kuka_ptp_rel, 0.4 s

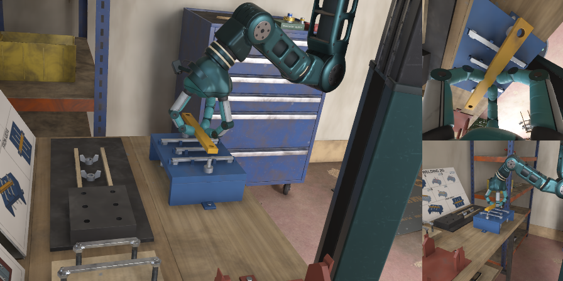R joints -45 -10 131 -12 -82 -164, 298 186 102, 0 0 -100, -90 -44 0, 21, tips 0 -24 136, 14 8 134, -14 8 134. Torso joints 737. Base. Camera 213 987 442, 7 -91 -40, -98 -14 13

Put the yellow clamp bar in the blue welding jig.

PTP_REL {A1 0.09, A2 -0.23, A3 -0.30, A4 0.23, A5 0.50, A6 -0.04}
GRIP(6.5)
